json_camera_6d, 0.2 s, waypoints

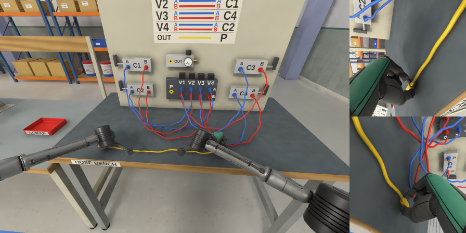R 202 158 648, 62 68 39, 10 -56 82, 4, tips 14 33 124, 15 61 126, 6 43 74, -10 40 66, -21 39 59. L -325 135 683, -60 61 52, -14 56 -82, 2, tips 14 -34 125, 16 -60 126, 6 -43 74, -10 -40 66, -22 -39 59. Base. Head 0 28. Camera 498, 0 -84 -54
{"right": {"position": [0.202, 0.158, 0.648], "rotation": [-0.782, 0.469, 0.411, 0.096, -0.560, 0.823], "gripper": 0.004, "thumb": [0.014, 0.033, 0.124], "index": [0.015, 0.061, 0.126], "middle": [0.006, 0.043, 0.074], "ring": [-0.010, 0.040, 0.066], "little": [-0.021, 0.039, 0.059]}, "left": {"position": [-0.325, 0.135, 0.683], "rotation": [0.787, 0.564, 0.251, -0.141, 0.560, -0.817], "gripper": 0.002, "thumb": [0.014, -0.034, 0.125], "index": [0.016, -0.060, 0.126], "middle": [0.006, -0.043, 0.074], "ring": [-0.010, -0.040, 0.066], "little": [-0.022, -0.039, 0.059]}, "base": [0.000, 0.000, 0.000], "head": [0.001, 0.481]}

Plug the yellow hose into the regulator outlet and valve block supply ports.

{"right": {"position": [0.202, 0.161, 0.650], "rotation": [-0.781, 0.470, 0.411, 0.104, -0.552, 0.827], "gripper": 0.000, "thumb": [0.016, 0.040, 0.122], "index": [0.017, 0.051, 0.123], "middle": [0.006, 0.043, 0.073], "ring": [-0.010, 0.040, 0.065], "little": [-0.021, 0.039, 0.059]}, "left": {"position": [-0.325, 0.138, 0.685], "rotation": [0.788, 0.565, 0.247, -0.141, 0.555, -0.820], "gripper": 0.000, "thumb": [0.018, -0.060, 0.114], "index": [0.021, -0.033, 0.113], "middle": [0.006, -0.043, 0.071], "ring": [-0.010, -0.040, 0.063], "little": [-0.021, -0.039, 0.057]}, "base": [0.000, 0.000, 0.000], "head": [0.001, 0.481]}
